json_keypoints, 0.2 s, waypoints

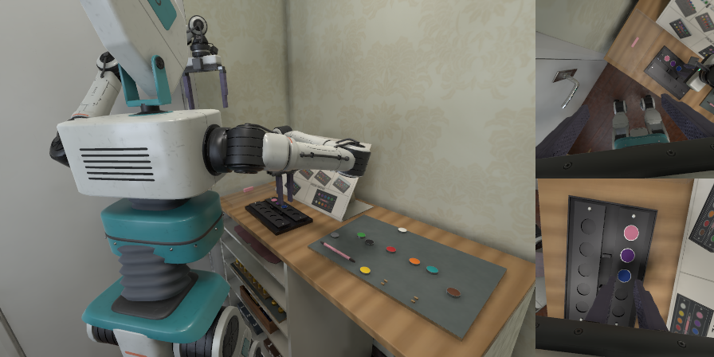R 434 -243 61, 1 0 -100, 70 -72 0, 32. L 440 37 435, 0 0 -100, 0 -100 0, 128. Base. Camera -471 -430 480, 91 26 -33, 25 -97 -7
{"right": {"points": [433.0, -243.2, 180.5, 415.5, -223.9, 60.5, 452.0, -261.6, 60.6]}, "left": {"points": [439.9, 37.3, 555.4, 439.6, -36.7, 435.4, 439.5, 111.3, 435.4]}, "base": [0.0, 0.0, 0.000]}

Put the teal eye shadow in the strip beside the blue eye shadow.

{"right": {"points": [411.6, -279.7, 200.5, 393.5, -260.2, 80.5, 430.7, -298.3, 80.6]}, "left": {"points": [438.6, 38.0, 555.5, 438.7, -36.1, 435.6, 438.6, 111.9, 435.4]}}
